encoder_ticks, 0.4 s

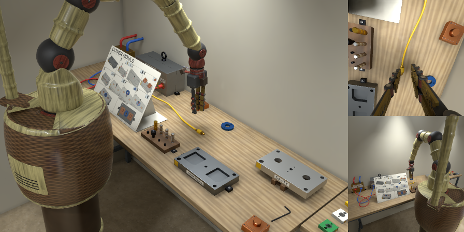R joints 31 32 38 77 -6 31 75, 551 -325 119, -1 -6 -100, 98 -17 1, 30. Torso joints 415. Base. Camera -916 -957 1058, 76 39 -53, 47 -88 2
2395,2409,2483,2927,1976,2402,2900,30,415,0,0,2048

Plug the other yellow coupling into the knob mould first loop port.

2422,2455,2503,2904,1948,2361,2972,30,415,0,0,2048
